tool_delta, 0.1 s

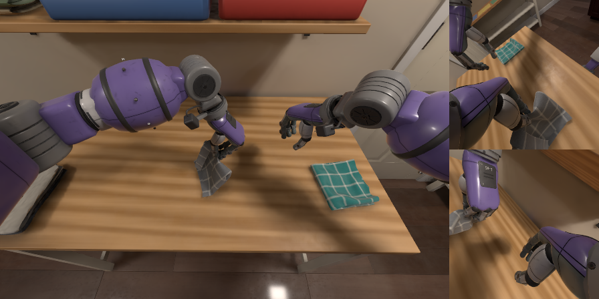R 180 375 332, 0 100 0, -42 0 91, 29, tips 15 25 124, 21 69 125, 4 69 125, -12 69 122. L -12 406 306, -32 95 1, -95 -32 1, 0, tips 14 -36 125, 20 -50 125, 3 -50 126, -13 -47 122. Base. Head 0 52. Camera 1317, 0 78 62, 100 0 0

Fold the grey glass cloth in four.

R500500500500500500499t500500499i500500500r500501500 L500513489495500500500t505470486i499518492m502508495r500500500 B500500500
